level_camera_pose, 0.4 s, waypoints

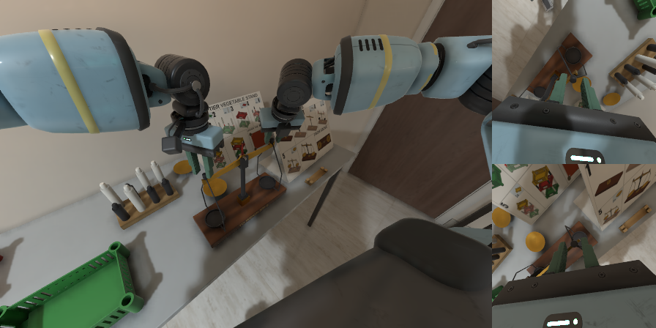R 86 289 453, -8 91 41, 99 1 17, 28. L -108 283 298, -1 100 -1, -94 0 35, 28. Base. Camera 550, 0 66 75, 100 0 0
R521572363492591541599501517028 L473571325499600499406500535028 B500500500

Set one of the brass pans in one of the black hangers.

R522566360 L473564325
